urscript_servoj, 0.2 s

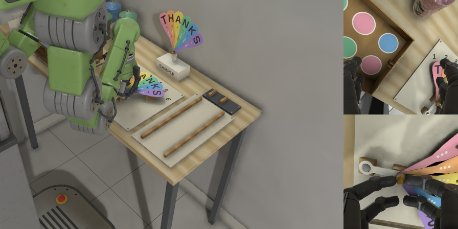R joints -31 -11 30 95 118 150 135, 383 -14 818, 0 0 -100, 97 25 0, 12, tips 18 -14 131, 18 14 131, -18 11 131, -18 -11 131. L joints 9 -23 35 120 118 156 -126, 405 232 912, 28 -3 -96, 59 -78 20, 126, tips 18 74 147, 18 -74 147, -18 -74 147, -18 74 147. Torso joints 704. Base. Camera -287 -766 1671, 57 45 -68, 68 -72 9
servoj([-0.5429, -0.1874, 0.5265, 1.6503, 2.0575, 2.6260, 2.3480]) # right
rq_move(231) # right
set_thumb([0.018, -0.014, 0.131]) # right
set_index([0.018, 0.014, 0.131]) # right
set_middle([-0.018, 0.011, 0.131]) # right
set_ring([-0.018, -0.011, 0.131]) # right
servoj([0.1656, -0.3969, 0.6087, 2.0860, 2.0519, 2.7306, -2.1940]) # left
rq_move(0) # left
set_thumb([0.018, 0.074, 0.147]) # left
set_index([0.018, -0.074, 0.147]) # left
set_middle([-0.018, -0.074, 0.147]) # left
set_ring([-0.018, 0.074, 0.147]) # left
set_torso([0.704])
set_base([0.000, 0.000, 0.0000])

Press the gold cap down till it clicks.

servoj([-0.5431, -0.1870, 0.5242, 1.6501, 2.0583, 2.6238, 2.3503]) # right
rq_move(229) # right
set_index([0.018, 0.015, 0.130]) # right
set_middle([-0.018, 0.006, 0.131]) # right
set_ring([-0.018, -0.006, 0.131]) # right
set_base([0.000, 0.000, -0.0001])
